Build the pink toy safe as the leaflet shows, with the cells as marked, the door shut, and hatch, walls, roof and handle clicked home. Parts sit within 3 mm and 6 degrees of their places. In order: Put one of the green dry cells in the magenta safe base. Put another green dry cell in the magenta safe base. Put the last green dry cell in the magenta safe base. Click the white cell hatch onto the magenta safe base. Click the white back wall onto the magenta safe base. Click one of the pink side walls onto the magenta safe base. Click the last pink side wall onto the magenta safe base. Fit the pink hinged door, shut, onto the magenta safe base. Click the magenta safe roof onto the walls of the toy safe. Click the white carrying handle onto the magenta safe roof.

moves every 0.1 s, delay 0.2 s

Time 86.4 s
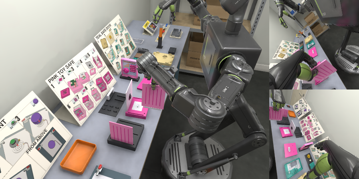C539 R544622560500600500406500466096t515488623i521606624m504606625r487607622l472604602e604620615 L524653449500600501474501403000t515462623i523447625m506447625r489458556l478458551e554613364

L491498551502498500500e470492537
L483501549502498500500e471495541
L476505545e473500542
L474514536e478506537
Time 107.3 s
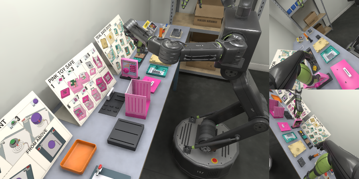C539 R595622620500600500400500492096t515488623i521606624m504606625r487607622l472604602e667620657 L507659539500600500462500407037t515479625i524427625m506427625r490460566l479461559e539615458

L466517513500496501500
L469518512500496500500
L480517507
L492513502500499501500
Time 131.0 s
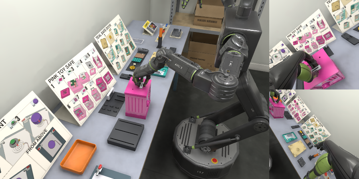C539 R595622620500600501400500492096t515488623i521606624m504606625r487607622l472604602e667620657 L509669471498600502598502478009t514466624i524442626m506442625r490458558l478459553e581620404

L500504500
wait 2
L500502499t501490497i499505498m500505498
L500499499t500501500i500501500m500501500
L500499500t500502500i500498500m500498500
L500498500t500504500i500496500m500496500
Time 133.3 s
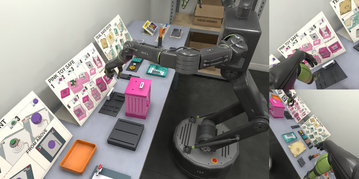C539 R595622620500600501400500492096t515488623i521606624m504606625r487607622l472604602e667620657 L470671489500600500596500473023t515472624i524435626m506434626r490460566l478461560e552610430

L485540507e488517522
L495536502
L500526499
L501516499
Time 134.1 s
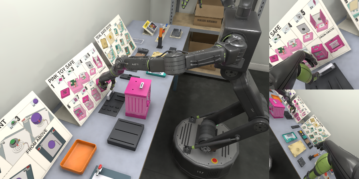C539 R595622620500600501400500492096t515488623i521606624m504606625r487607622l472604602e667620657 L460694493500600500596500472023t515472624i524435626m506434626r490460566l478461560e543621444

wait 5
L501499498
hold
hold
hold
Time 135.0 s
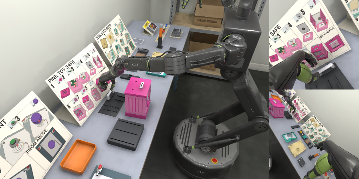C539 R595622620500600500400500492096t515488623i521606624m504606625r487607622l472604602e667620657 L460694493500600500596500472023t515472624i524435626m506434626r490460566l478461560e543622444

L502503503500501500500
L504508507
L505514510500501500500
L505519510500502500500
L504518506
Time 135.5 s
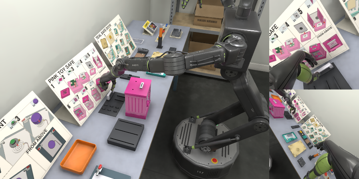C539 R595622620500600500400500492096t515488623i521606624m504606625r487607622l472604602e667620657 L461697495500600500596500471023t515472624i524435626m506434626r490460566l478461560e543622445

L502513502
L501506500
hold
hold
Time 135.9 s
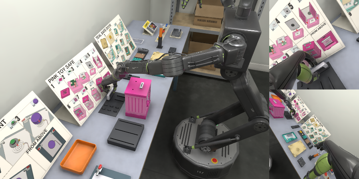C539 R595622620500600500400500492096t515488623i521606624m504606625r487607622l472604602e667620657 L462704497500600500595500469023t515472624i524435626m506434626r490460566l478461560e542627448

Lt500496501i500506500m500506500
Lt500496501
Lt500495500i500506500m500506500
Lt500493499i500506499m500506499
Li500506500m500506500
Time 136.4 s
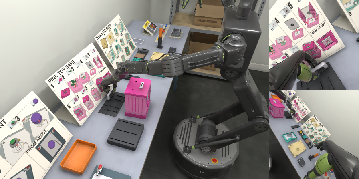C539 R595622620500600500400500492096t515488623i521606624m504606625r487607622l472604602e667620657 L462704497500600500595500469015t515469625i524440626m506439626r490460566l478461560e542626448

Lt500499500i500501500m500505500
Lt500495499i499502499m500501499
Lt501492497i499503498m500502498r500500497l501499498
L501499499t501491497m500501498
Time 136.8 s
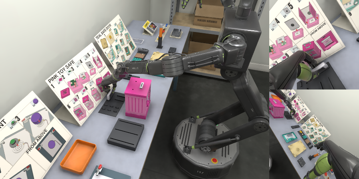C539 R595622620500600500400500492096t515488623i521606624m504606625r487607622l472604602e667620657 L462704498500600500595500469010t515467625i524443626m506443626r490460566l478461560e542626448

L501494499t500491498i499505499m500504499r500500497l501500497
L501487499t500492498m500505498r500500497l500500498
L501479499e501487496
L503472498r500500497l500500498
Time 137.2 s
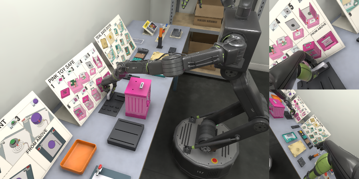C539 R595622620500600500400500492096t515488623i521606624m504606625r487607622l472604602e667620657 L462702497500600500595500469008t515466625i524442626m506442626r490460563l479461557e542626447

L508462494500499500500
L514455490r500499498l500499498
L518451487500499500500
L522451485e517477474
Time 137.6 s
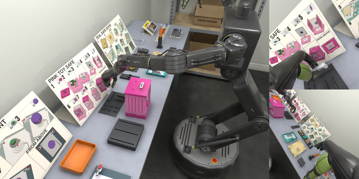C539 R595622620500600500400500492096t515488623i521606624m504606625r487607622l472604602e668620657 L464689496500600500595500470008t515466625i524443626m506443626r490460560l479461555e544620443

L525453482500498499500r500499499l500499499e520479473
L528455480e522484472
L530458478500498499500e524489471
L532461477500498499500e526493471
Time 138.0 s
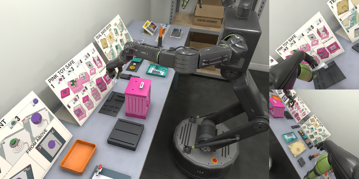C539 R595622620500600500400500492096t515488623i521606624m504606625r487607622l472604602e667620657 L474669489499600500596501472008t515466625i524443626m506443626r490459558l478459553e551610431

L536466475500498499500e528498471
L537475474500498499500
L531496478
L523515484500499499500
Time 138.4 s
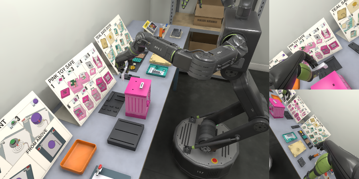C539 R595622620500600500400500492096t515488623i521606624m504606625r487607622l472604602e667620657 L491652478499600500597501475008t515466625i524443626m506443626r490458558l478459553e567608415

L512520491
L504515497
L501508500
hold
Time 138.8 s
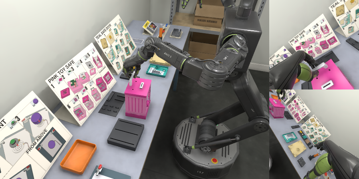C539 R595622620500600501400500492096t515488623i521606624m504606625r487607622l472604602e667620657 L497658473500600500597500476008t515466625i524443626m506443626r490458558l478459553e572612411

hold
hold
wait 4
L503501499500499501500
L506502499500497501500t502492498
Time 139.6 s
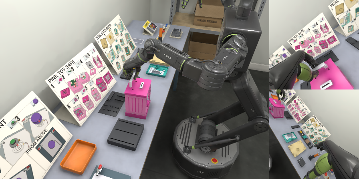C539 R595622620500600501400500492096t515488623i521606624m504606625r487607622l472604602e667620657 L497660474500600500597500476008t515466625i524443626m506443626r490458558l478459553e572613411

L507503499500497500500
L506503499500498500500
L503503499
L501502499
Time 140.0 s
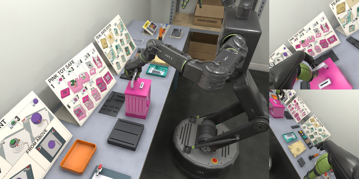C539 R595622620500600501400500492096t515488623i521606624m504606625r487607622l472604602e667620657 L498661473500600500598500479008t516466625i524443626m506443625r490458558l478459553e573614410

L500502499
L500502499
L500502499
L501503500
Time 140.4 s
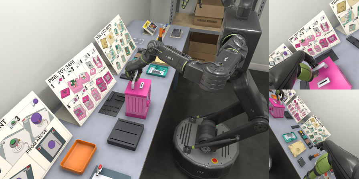C539 R595622620500600500400500492096t515488623i521606624m504606625r487607622l472604602e667620657 L499662473500600500598501480008t516466625i524443626m506443625r490458558l478459553e573614410

L501503500499499500500
hold
hold
L501498500
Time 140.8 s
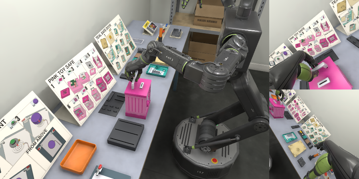C539 R595622620500600501400500492096t515488623i521606624m504606625r487607622l472604602e667620657 L499662473499600500598501481008t515466625i524443626m506443625r490458558l478459553e573614410

L501495500
L501495500
hold
L501498500
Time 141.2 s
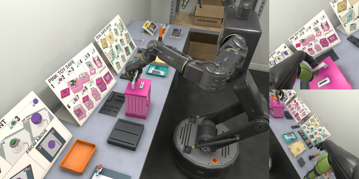C539 R595622620500600501400500492096t515488623i521606624m504606625r487607622l472604602e667620657 L499662473499600499598500481008t516466625i524443626m506443625r490458558l478459553e573614410

hold
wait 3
Lt500492498m500503499
hold
hold
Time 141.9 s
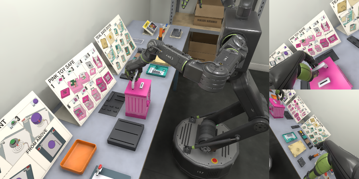C539 R595622620500600501400500492096t515488623i521606624m504606625r487607622l472604602e667620657 L499661473499600499598500481008t516466625i524443626m506443625r490458558l478459553e573614410

L501499499501503500500
L501499499502505500500
L500500499
L500502499
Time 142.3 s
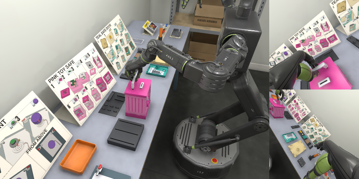C539 R595622620500600500400500492096t515488623i521606624m504606625r487607622l472604602e667620657 L499661473500600500598500479008t515466625i524443626m507443626r490458558l478459553e573614409

L500503499
L500502499
L500502500
L501503500
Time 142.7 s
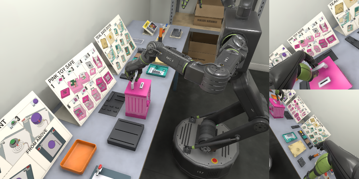C539 R595622620500600501400500492096t515488623i521606624m504606625r487607622l472604602e667620657 L499662472500600501597501476008t515466625i524443626m507443626r490458558l478459553e574615409

hold
hold
hold
L500498499
